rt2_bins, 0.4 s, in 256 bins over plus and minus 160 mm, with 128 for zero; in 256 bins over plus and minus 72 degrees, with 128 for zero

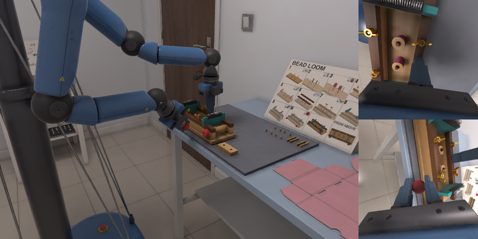R 408 -111 77, 65 34 -68, 72 3 69, 29. L 577 -62 88, 0 0 -100, 100 0 0, 0. Base. Camera -96 -960 515, 46 80 -39, 86 -51 -2

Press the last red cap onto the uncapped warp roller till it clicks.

0 121 204 132 115 113 138 255 128 128 128 128 128 128 254 128 128 128
